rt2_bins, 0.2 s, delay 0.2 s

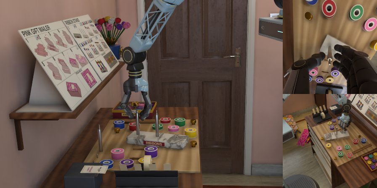R 762 -17 140, 0 0 -100, -100 -2 0, 28, tips 0 -27 176, 30 21 177, 0 24 179, -30 22 178. Camera 799 1703 680, -3 -97 -25, -100 5 -4

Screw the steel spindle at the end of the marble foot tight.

0 127 128 128 128 127 201 211 128 128 128 128 128 128 128 128 128 128 128 128
